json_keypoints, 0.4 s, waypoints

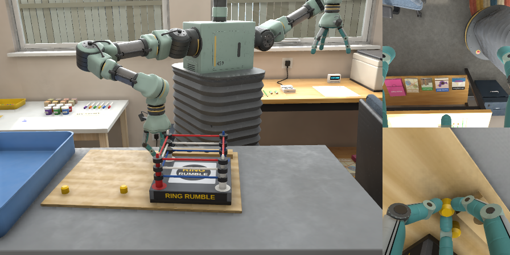R 302 -401 29, 0 0 -100, 25 97 0, 15, tips 0 -14 145, 14 8 146, -14 8 146. L 300 394 328, 0 -1 -100, 0 -100 1, 142, tips 0 82 147, 71 -41 147, -71 -41 147. Base. Camera 1346 -809 528, -83 43 -34, 47 88 -2
{"right": {"points": [302.2, -400.9, 148.8, 298.1, -417.7, 28.8, 306.7, -384.0, 28.9], "thumb": [0.0, -14.5, 145.2], "index": [13.5, 7.9, 145.5], "middle": [-14.0, 7.8, 145.6]}, "left": {"points": [299.7, 395.0, 447.6, 299.4, 313.3, 328.0, 299.6, 475.4, 327.2], "thumb": [0.0, 82.0, 146.6], "index": [71.1, -41.1, 146.5], "middle": [-71.1, -41.0, 146.5]}, "base": [0.0, 0.0, 0.000]}

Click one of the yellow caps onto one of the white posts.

{"right": {"points": [302.0, -400.4, 157.7, 297.8, -420.5, 37.7, 307.8, -380.8, 37.7], "thumb": [0.0, 12.1, 127.7], "index": [-20.3, -11.3, 116.8], "middle": [20.0, -11.4, 116.8]}, "left": {"points": [298.7, 394.9, 447.6, 299.3, 313.5, 327.9, 299.2, 475.6, 327.4]}, "base": [-0.2, -0.1, 0.000]}
